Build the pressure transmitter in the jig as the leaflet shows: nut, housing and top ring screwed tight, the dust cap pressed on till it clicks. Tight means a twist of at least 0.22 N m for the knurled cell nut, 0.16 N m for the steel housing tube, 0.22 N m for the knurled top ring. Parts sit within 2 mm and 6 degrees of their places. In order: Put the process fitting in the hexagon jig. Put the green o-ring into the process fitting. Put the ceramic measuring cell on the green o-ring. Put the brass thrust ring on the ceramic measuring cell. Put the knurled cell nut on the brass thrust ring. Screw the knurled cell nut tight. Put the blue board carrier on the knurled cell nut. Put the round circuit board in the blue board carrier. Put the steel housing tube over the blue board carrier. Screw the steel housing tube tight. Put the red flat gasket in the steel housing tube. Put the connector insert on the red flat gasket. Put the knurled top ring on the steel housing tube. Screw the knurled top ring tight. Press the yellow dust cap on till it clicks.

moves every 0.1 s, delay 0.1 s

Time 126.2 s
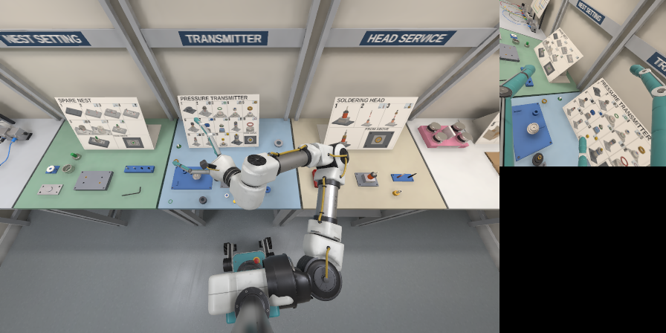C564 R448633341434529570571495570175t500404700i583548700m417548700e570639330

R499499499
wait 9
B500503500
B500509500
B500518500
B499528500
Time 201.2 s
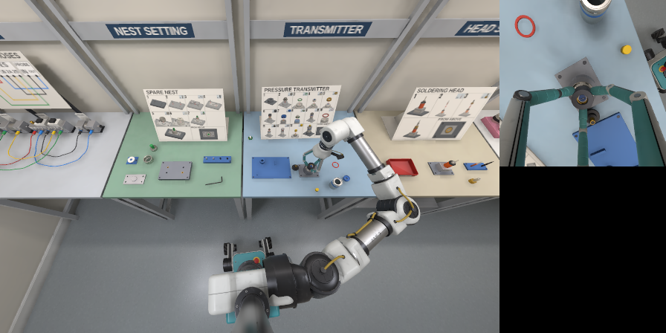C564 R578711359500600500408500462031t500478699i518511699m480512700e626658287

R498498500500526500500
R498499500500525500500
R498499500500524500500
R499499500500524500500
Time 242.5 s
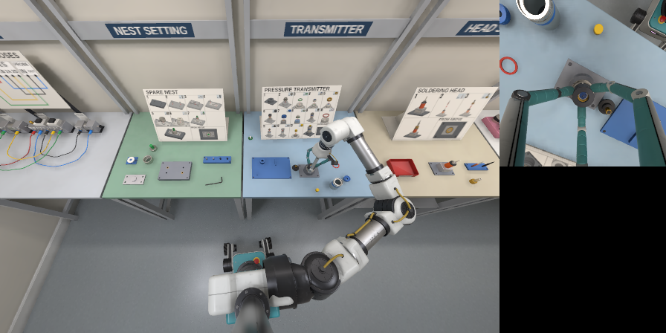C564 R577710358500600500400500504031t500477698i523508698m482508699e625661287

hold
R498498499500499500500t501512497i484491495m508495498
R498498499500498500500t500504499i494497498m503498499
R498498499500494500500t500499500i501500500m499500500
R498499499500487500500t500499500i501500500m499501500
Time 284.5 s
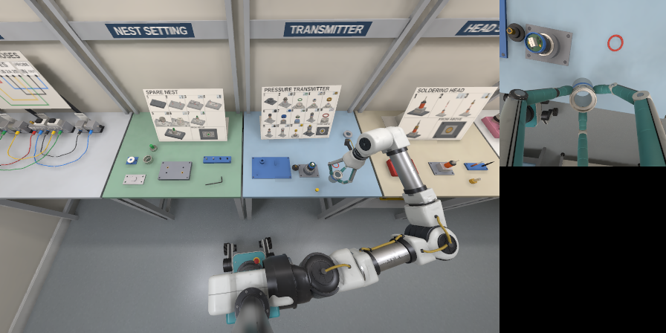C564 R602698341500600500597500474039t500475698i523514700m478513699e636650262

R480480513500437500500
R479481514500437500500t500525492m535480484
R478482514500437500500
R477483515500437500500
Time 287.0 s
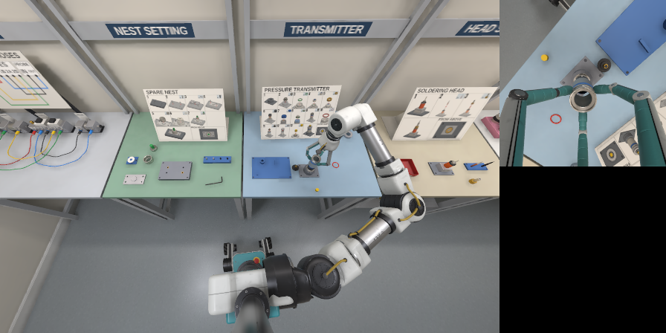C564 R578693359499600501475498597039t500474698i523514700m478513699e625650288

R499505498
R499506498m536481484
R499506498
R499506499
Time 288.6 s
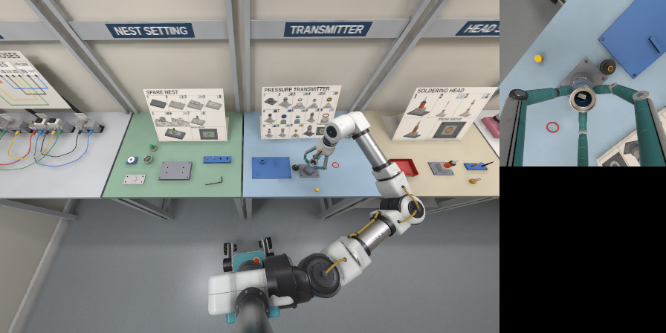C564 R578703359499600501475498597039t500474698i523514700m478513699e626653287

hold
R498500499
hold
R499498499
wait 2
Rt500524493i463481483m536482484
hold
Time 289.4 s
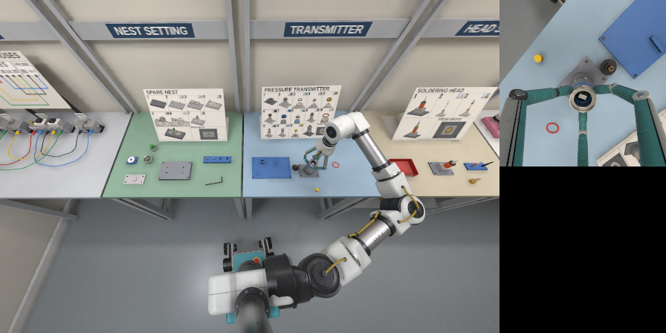C564 R578703359499600501475498597039t500474698i522514699m478513699e626653286

hold
R498498499500511500500
R498498498500525500500t500520495i468483486m532484487
R498499498500544500500t500517496i471485488m528486489
R498499498501559500500t500515497i473487490m526488491
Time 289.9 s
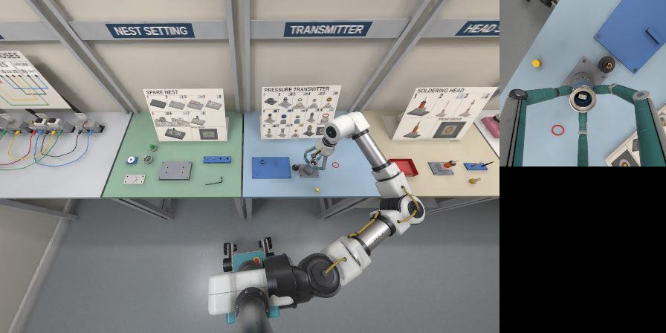C564 R578703359500600501498499600039t500474698i523514699m478513699e626654287

R497499498501569500500t500514497i475488491m524489491
R497499498500574500500t500513498i476489492m523489492
R497500498500576500500i477489492
R497500499500577500500t500512498i478489493m522490493e499500502
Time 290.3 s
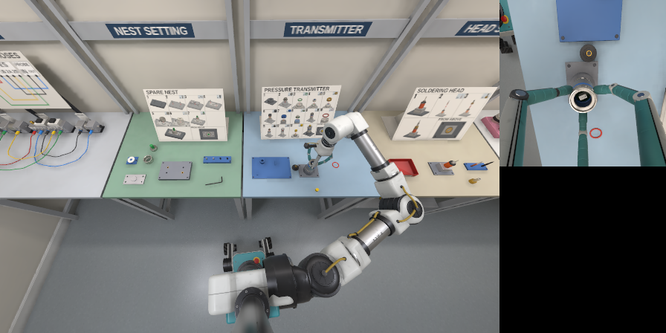C564 R578703359501600501570498572040t500474699i522514699m477514699e626654287

R497500499500577500500t500511497
R497500499501577500500i479489492m521489493
R498500500501577500500
R498500500501577500500t500510498i479489493m520489493
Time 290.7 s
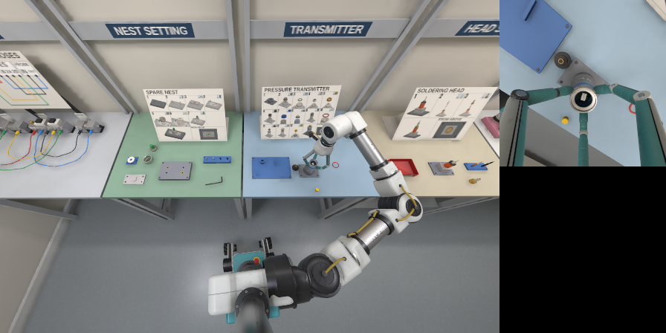C564 R577703358502600501600498493040t500475699i523515699m478515699e625654288

R498500500500576500500
R498500500500576500500i479490493
R498500500500576500500e500500500
R498500500500577500500
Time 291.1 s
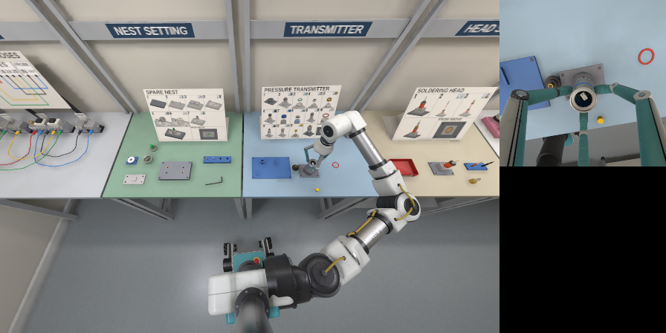C564 R577703359502600499560498420040t500475699i524515699m478515699e625655289

R499500500500577500500
R499500500500577500500
R499500500500577500500
R500500500500577500500i478491494m518488494
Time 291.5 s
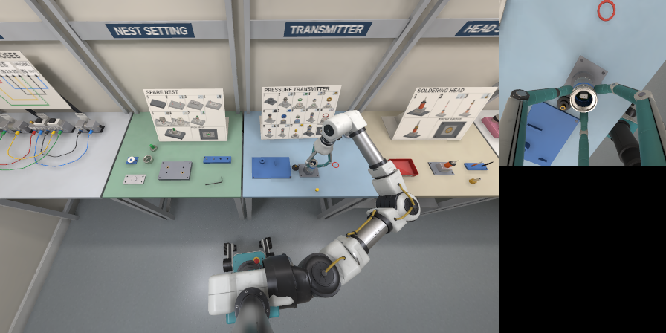C564 R577703359500600499478499403040t500474699i524514699m479515699e625655289

R500500500500577500500
R500500499500576500500e503499495
R500500499500576501500
R500500499500577501500
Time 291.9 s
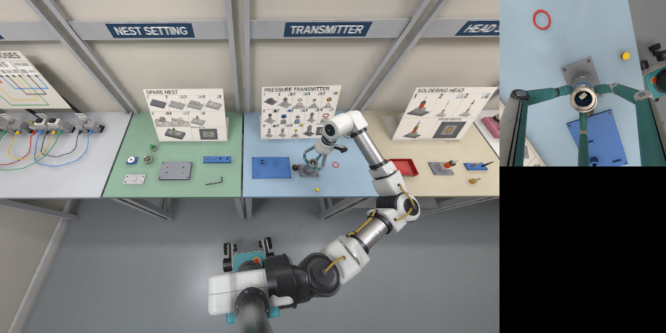C564 R578703359499600499412499453040t500474699i524514699m478514699e625655289

R499500499500577501500i478492494
R499500499500577500500
R499500498500577500500
R499500498500573500500
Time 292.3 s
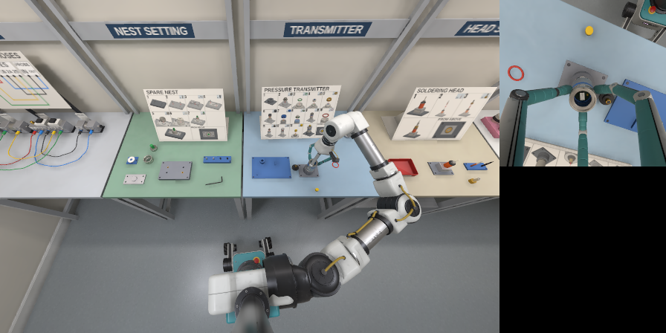C564 R578704359499600500404499527040t500473699i523514699m478513699e625655288

R499500498501553500500
hold
hold
R499499499500504501500
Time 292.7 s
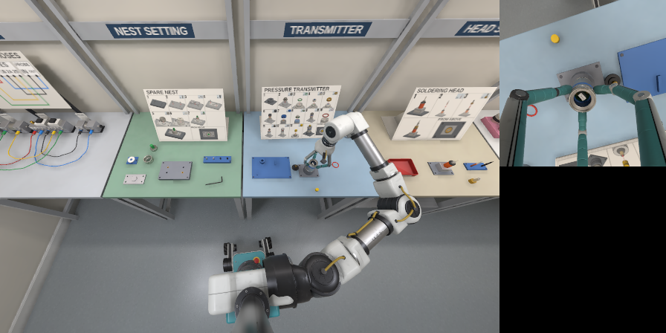C564 R578704359499600501433499574040t500473699i522514699m477512699e626656288

hold
hold
Rt500512497i480491494m520492494
R499498499
hold
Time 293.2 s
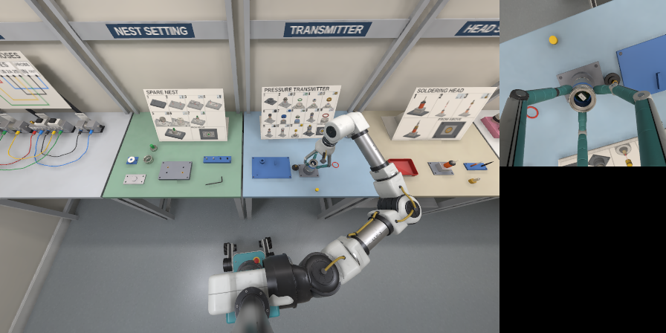C564 R578703359499600501434499575040t500473699i523514699m477513699e626656287

hold
hold
R499498499
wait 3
R499500499t500508498i486493496m514494496
R498500499500498500500t500502499i496498499m504498499
R498500500500494500500t500499500i501500500m499500500
R498500500500487500500t500499500i501501500m499501500
R499500500500468500500t500499500i502501500m499502500
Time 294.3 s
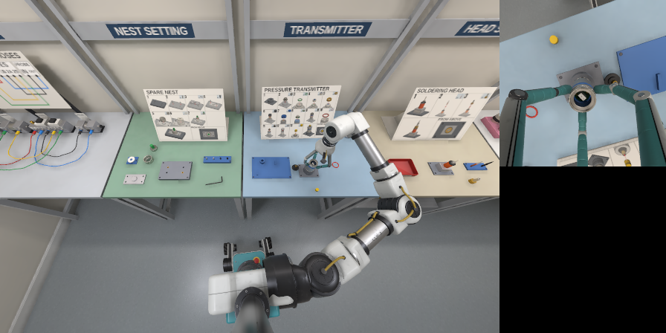C564 R578704359499600501432499574043t500472699i523514699m476513699e626656288

R499499499500447499500t500498500i502501500m499502500
R498498499500432499500t500495500i505503500m495503500
R498498499500425499500i504502500
R498498499500422499500i503501500
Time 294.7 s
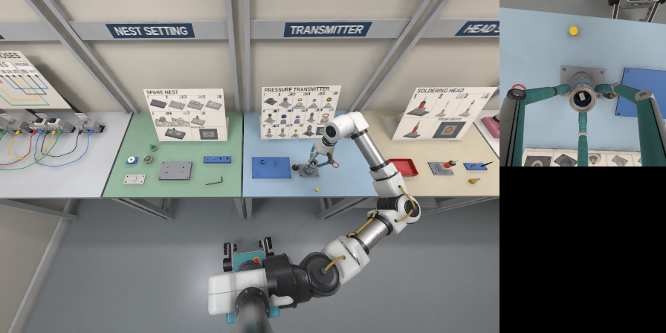C564 R578704359499600500403499523052t500467699i528517699m473516699e625656288

R498498499501421499500
R498497498501421499500
R498497498501421500500e502497497
R499498498500421500500
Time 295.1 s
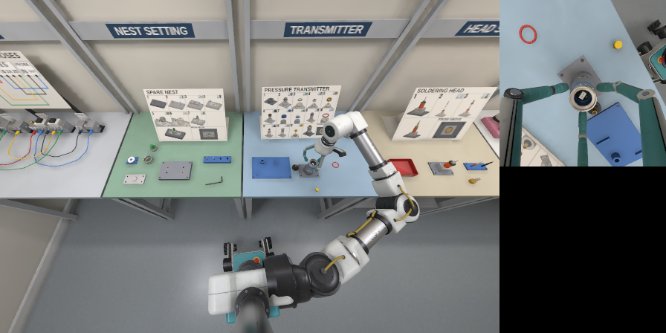C564 R578704359500600500414500448055t500466699i529517699m471517699e625656288

R499498498500422500500
R499498499500422500500
R499498499500421500500
R499499499500421500500
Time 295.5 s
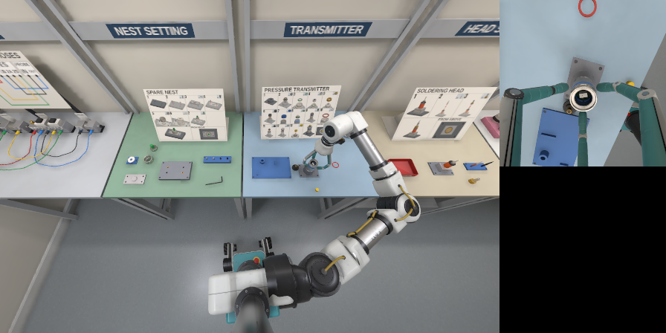C564 R578703359500600500497500400055t500466699i529517699m471517699e625656288

R499499499501421500500
R499499499501421500500
R499498498501421500500e502497497
R499498498500421499500
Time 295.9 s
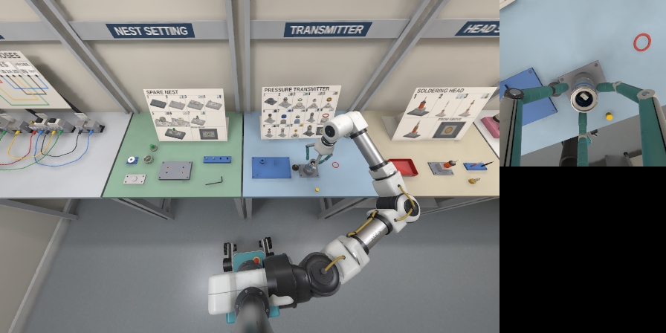C564 R578703359500600500576500435055t500466699i529517699m471517699e626656288

R499498499500422499500
R499499499500422500500
R499499499500421500500
R499499499500421500500
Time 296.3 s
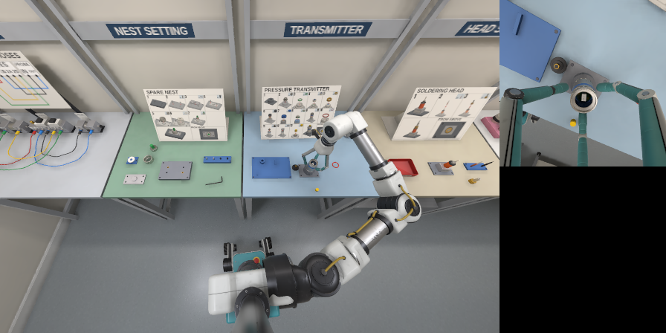C564 R578703359500600500599500517055t500466699i529517699m471517699e626655288

R499498499500421500500
R499498499500421500500
R499499499500421500500e500497500
R499499499500422500500
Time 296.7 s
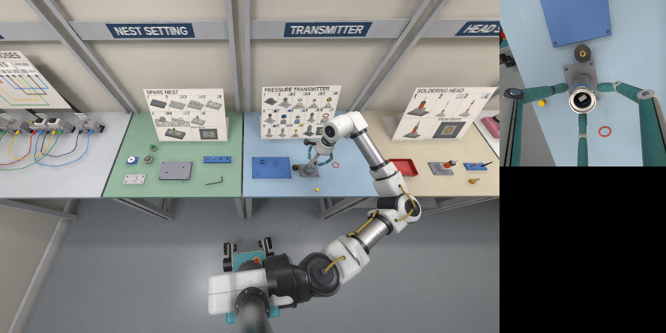C564 R578703359500600500558500581055t500466699i529517699m471517699e626655288

R499499499500426499500
R499498499500446499500
hold
R499498498500488500500
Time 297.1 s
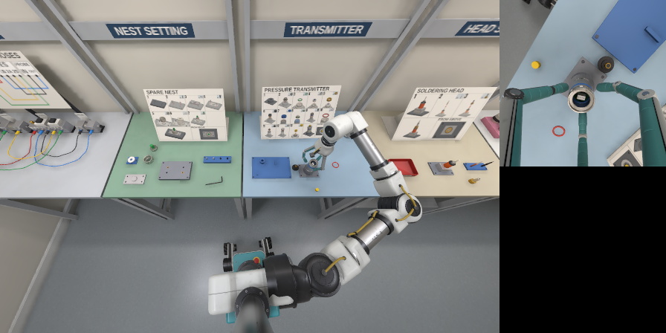C564 R578703359500600500476500597055t500466699i529517699m471517699e626654288

R499499498500496500500
hold
R499499499
hold
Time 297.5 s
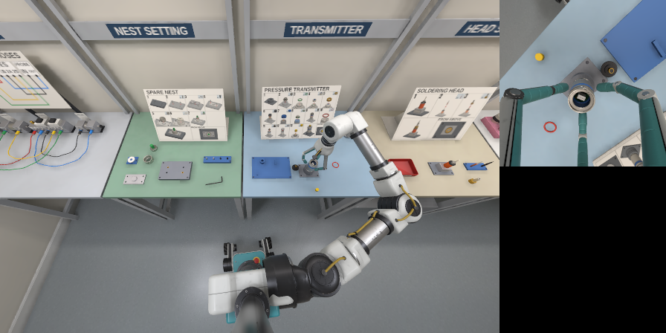C564 R578703359500600500470500595055t500466699i529517699m471517699e626655288

R499498499500501500500t500505500i496497500m504498500
R500498499500502500500
R500498499500505500500t500505500i496497500m504498500
R500499499500510500500t500505500i496498500m504498500
R499499499500524500500i496498500m504498500
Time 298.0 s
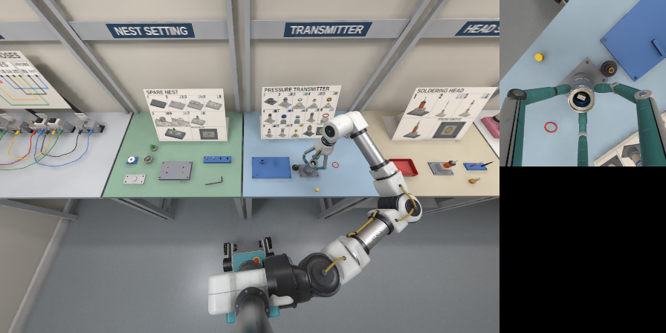C564 R578703359500600500473500596045t500471699i525514699m475515699e626655288

R499500499500545500500t500499500i496498500m499500500
R498500499500562500500t500503499i495498499m503497499
R499500499500572500500t500509498i490494497m510493497
R499499499500576500500t500515496i484491494m517489495
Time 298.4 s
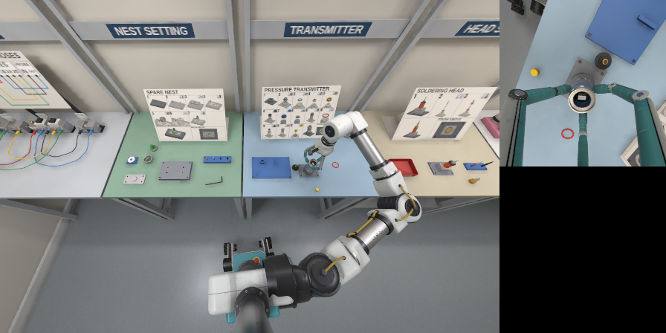C564 R578704359500600500523500597042t500472699i523512699m476515699e626655288

R499499499500578500500i483491494m518488494e502499497
R499499499500578500500m517488495
R499498498501578500500m517487495
R499498498501578500500
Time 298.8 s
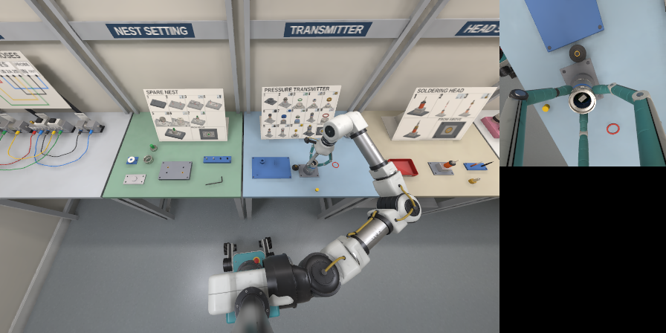C564 R578704359500600500589500545040t500474699i522512699m477516699e626655288

R498498498500579500500
R498498498500579500500
R498499499500579500500
R498499499500578500500
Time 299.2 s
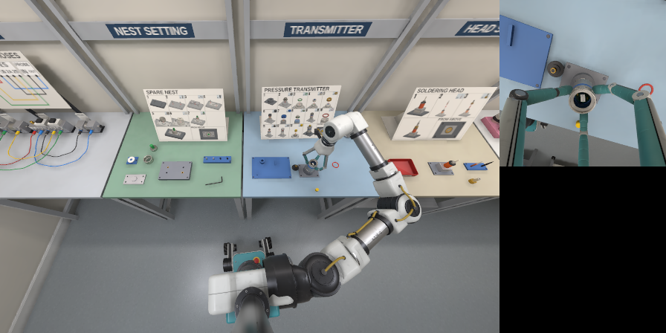C564 R578704359500600500591500459040t500474699i522512699m477516699e625655288

R498499499500578500500i482492495m516486494e500499500
R498499499500578500500
R498498499500578500500
R498499499500578500500
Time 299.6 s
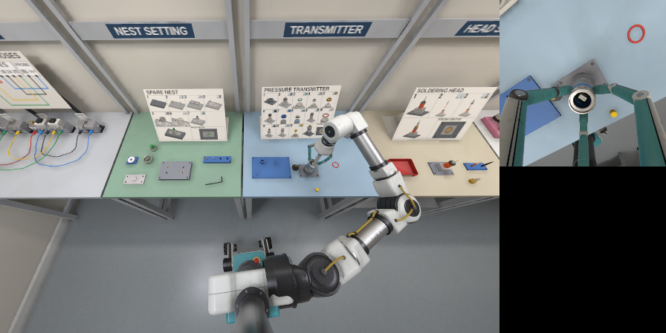C564 R578704359500600500527500404040t500474699i522513699m477515699e625655288

R498499499500578500500
R497499499500579500500
R498499499500579500500
R498499500500578500500
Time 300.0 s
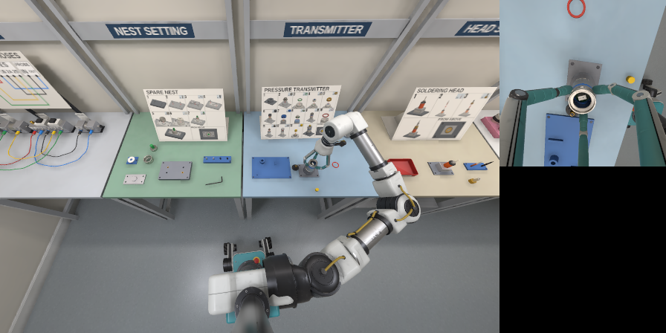C564 R578704359500600500443500418040t500474699i522512699m477515699e625656288

R498499500500578500500e501499499
R498499500500578500500
R498499500500579500500
R498499500501579500500
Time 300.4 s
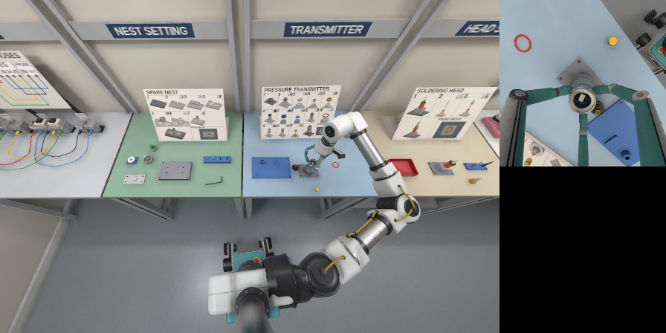C564 R578704359500600500400500492040t500474699i521512699m477515699e625656288

R499499500500578500500
R499499499500565500500
R499499499500542500500
Ri483493495
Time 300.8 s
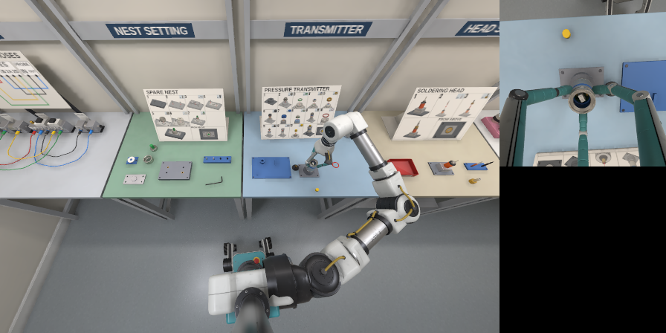C564 R578704359500600500421500562040t500473699i521512699m476515699e625656288

hold
hold
hold
Rt500510498i488495497m513491496
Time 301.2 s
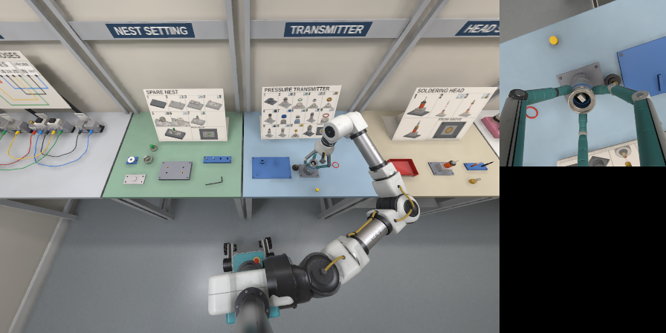C564 R578704359500600500433500575040t500473699i521513699m476514699e625656288

R499498500500498500500t500503499i496498499m504497499
R499498500500494500500t500499500i501500500m499500500
R499498500500487500500t500499500i501501500m499501500
R499498499500468500500t500499500i501501500m499501500
R499498499501447500500t500498500i502501500m498502500
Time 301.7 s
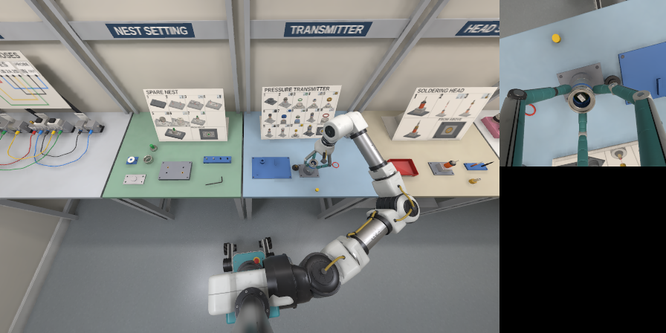C564 R578704359500600500423500564044t500471699i523514699m475515699e625656288

R499498499501432500500t500496500i506503500m496502500e502497497
R499498499500425500500t500495500i507503500
R499498498500422500500
R499498499500422500500t500499500i502501500
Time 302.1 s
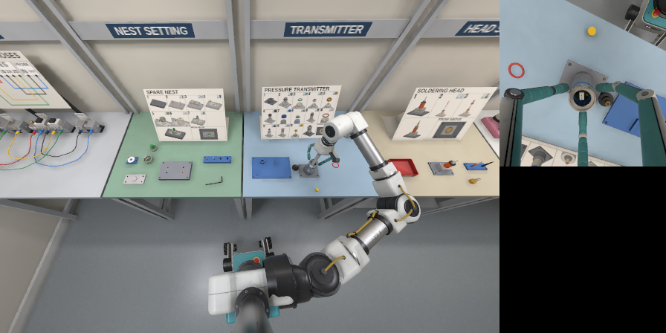C564 R578704359500600500401500490056t500465699i530517699m471517699e626656288

R499498499500421500500
R499498499501421500500
R499498499501421500500
R499499498501422500500
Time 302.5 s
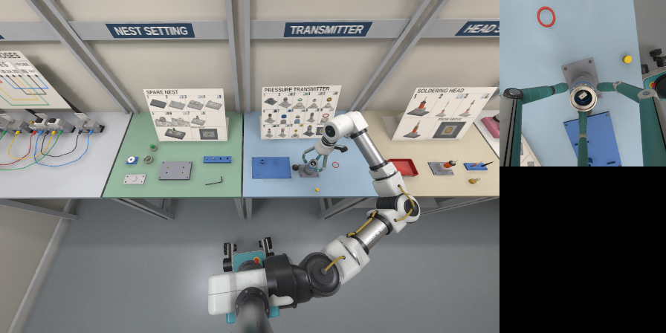C564 R578704359500600500445500416056t500465699i530517699m471517699e626656288

R499499498500422499500e502497497
R499499499500421499500
R499498499500421500500
R499498499500421500500
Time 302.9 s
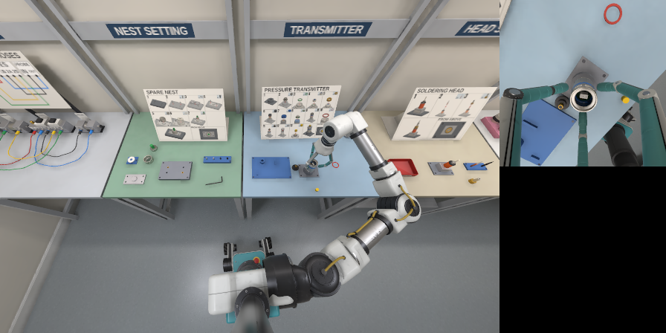C564 R578704359500600500530500405056t500465699i530517699m471517699e626655288

R499499499500422500500
R499499499500422500500
R499499499500421500500
R499498499500421500500
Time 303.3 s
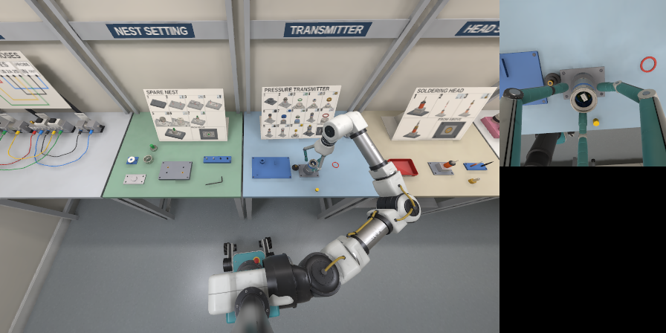C564 R578704359500600500593500463056t500465699i530517699m471517699e626655288

R499498498500421500500
R499498498500421500500
R499499499500421500500e502497497
R499499499500422500500
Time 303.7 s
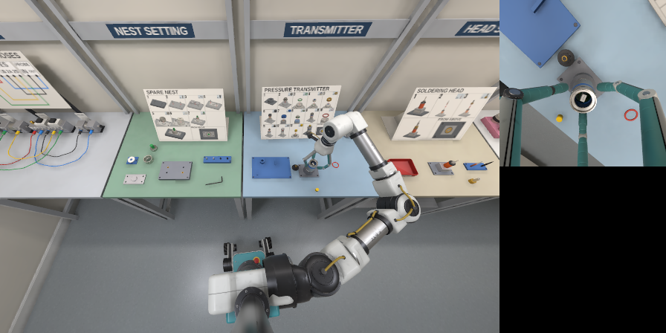C564 R578704359500600500587500549056t500465699i530517699m471517699e626655288

R499498499500422500500
R499498499500422500500
R499498499500421500500
R499499499500425500500
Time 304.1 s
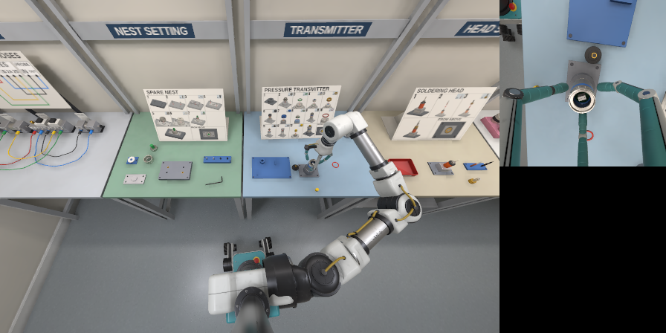C564 R578704359500600500518500598056t500465699i530517699m471517699e626655288

R499499499500446500500
R499499499500470500500
hold
hold
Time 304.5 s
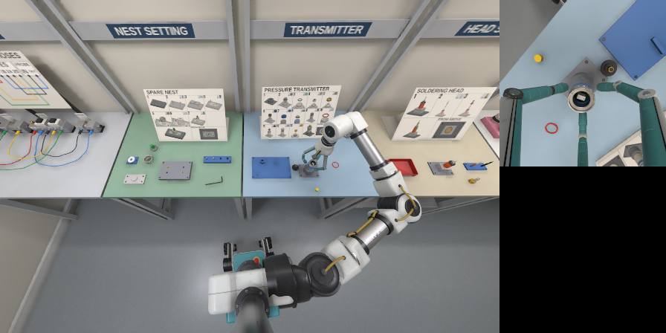C564 R578704359500600500471500596056t500465699i530517699m471517699e626655288

hold
hold
R499498498t500504500i496498500m504497500
R499498498500503500500
R499498498500507500500t500504500i496498500m504498500
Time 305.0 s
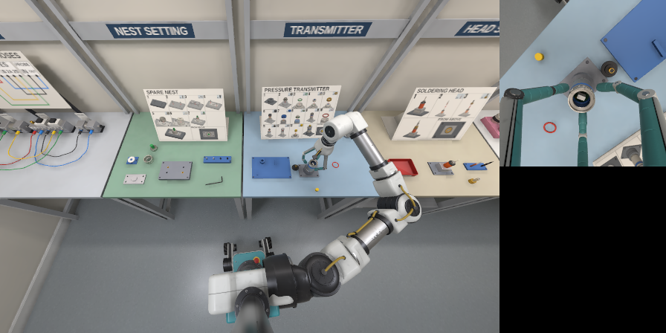C564 R578704359500600500471500596049t500469699i527516699m474515699e626655288

R499499499500515499500t500504500i496498500m504498500
R499499499500534499500t500504500i496498500m504498500
R499500499500554500500t500504500i496498500m499500500
R499500499500569500500t500499500i496498500e501500499
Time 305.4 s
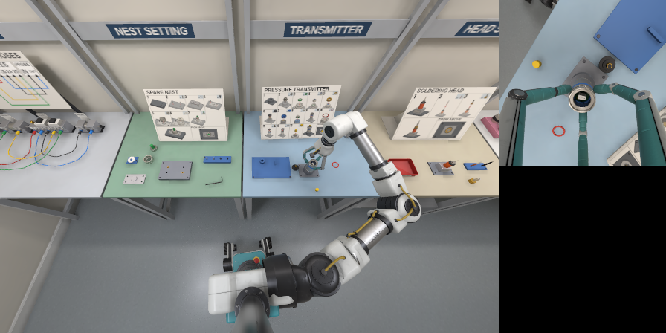C564 R578704359500600500503500600043t500472699i523514699m476515700e626655288

R499500499500575500500t500503499i496498499m506496498
R499499499500578500500t500508498i489495497m513492497
R499498499501578500500t500514496i483491494m519488494
R499498498501578500500t500513497
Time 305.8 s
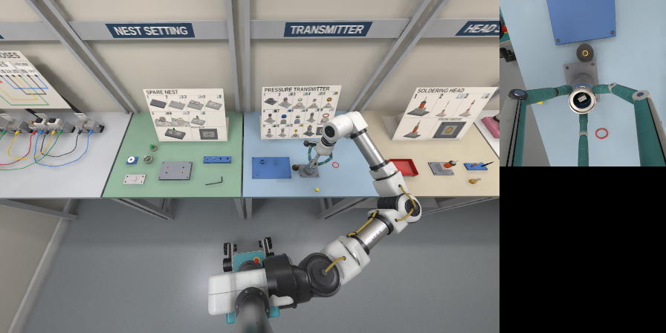C564 R578704359500600500577500563040t500473699i522512699m477515699e626655288

R499498498501578500500i483491494m517487494
R499498498500578500500e501500498
R498498498500579500500
R498498498500579500500m517486495
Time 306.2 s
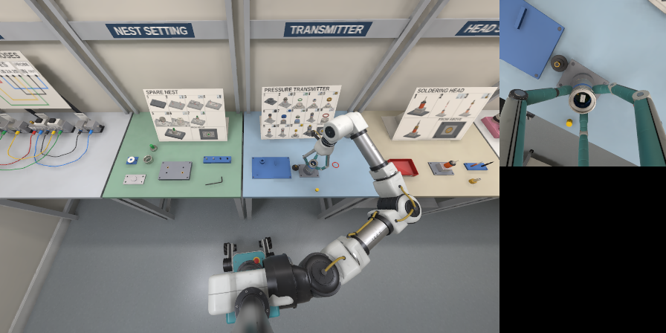C564 R578704359500600500598500481040t500474698i522512699m477515699e626655288

R498498498500578500500
R498498499500578500500
R498498499500578500500
R498498499500579500500e500499500
